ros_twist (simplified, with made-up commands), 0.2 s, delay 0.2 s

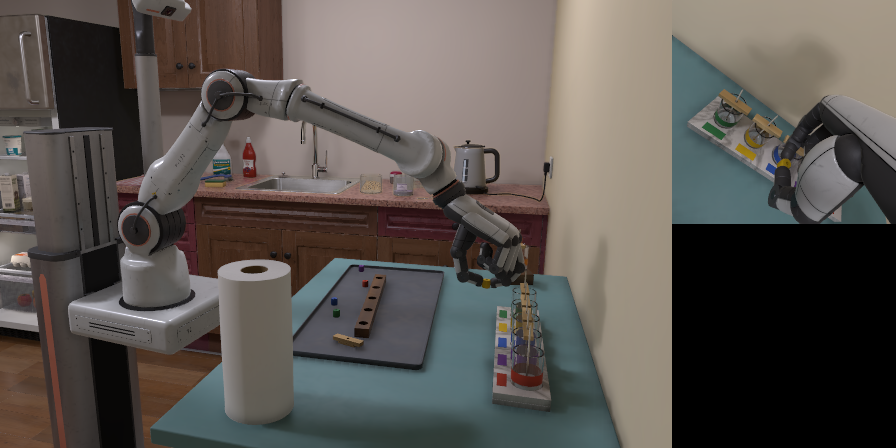R 792 109 117, -2 -1 -100, 99 14 -2, 2, tips 24 50 154, 26 82 156, 9 64 89, -15 61 79, -31 60 72. Base. Camera 938 -971 486, -39 89 -22, 92 40 0

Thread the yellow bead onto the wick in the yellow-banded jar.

twist: {linear: {x: 0.110, y: 0.082, z: 0.011}, angular: {x: 0.00, y: 0.00, z: 0.00}}
gripper: {position: 0.000}
thumb: {thumb_x: 0.000, thumb_y: 0.000, thumb_z: 0.000}
index: {index_x: 0.000, index_y: 0.000, index_z: 0.000}
middle: {middle_x: 0.000, middle_y: 0.000, middle_z: 0.000}
ring: {ring_x: 0.000, ring_y: 0.000, ring_z: 0.000}
little: {little_x: 0.000, little_y: 0.000, little_z: 0.000}
cmd_vel: {linear: {x: 0.000, y: 0.000}, angular: {z: 0.00}}
